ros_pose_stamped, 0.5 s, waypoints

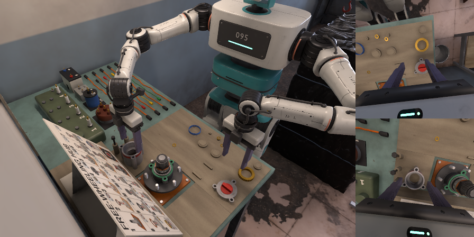R 578 -172 911, 0 0 -100, 5 100 0, 85. L 386 176 918, 1 0 -100, 10 100 0, 71. Base. Camera 919 358 1602, -56 -47 -68, -65 76 1
right_pose: {position: {x: 0.5776, y: -0.1718, z: 0.9110}, orientation: {x: 0.026, y: 1.000, z: 0.000, w: 0.001}}
right_gripper: {position: 0.0849}
left_pose: {position: {x: 0.3855, y: 0.1756, z: 0.9179}, orientation: {x: 0.050, y: 0.999, z: -0.001, w: 0.006}}
left_gripper: {position: 0.0706}
base: {forward: 0.0000, left: 0.0000, turn_left: 0.000}

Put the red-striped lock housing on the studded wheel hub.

right_pose: {position: {x: 0.5776, y: -0.1718, z: 0.9109}, orientation: {x: 0.026, y: 1.000, z: 0.000, w: 0.001}}
left_pose: {position: {x: 0.3388, y: 0.2205, z: 0.8568}, orientation: {x: 0.046, y: 0.999, z: 0.002, w: 0.001}}
left_gripper: {position: 0.0701}
